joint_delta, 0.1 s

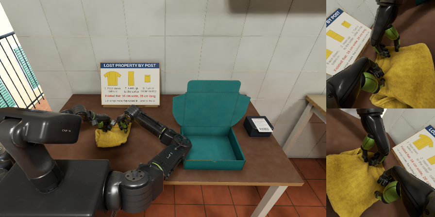R joints 67 32 -65 96 60 -66 19, 546 -58 824, 3 3 -100, 77 64 4, 22, tips 15 28 125, 22 65 125, 4 65 125, -12 66 122, -28 68 109. L joints 76 33 -77 95 64 -60 24, 545 45 822, 2 -2 -100, -76 65 -3, 7, tips 16 -40 122, 21 -61 124, 4 -62 124, -13 -61 122, -28 -63 109. Torso joints 296. Base. Camera -243 -308 1572, 80 1 -60, 1 -100 -1

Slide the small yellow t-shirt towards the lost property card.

R509478503442512512463499t500501499i499501500m500500500r500499500l499500500 L503478504442517512460499t499502500i500501500m500501500r500502500l500502500 B500500500
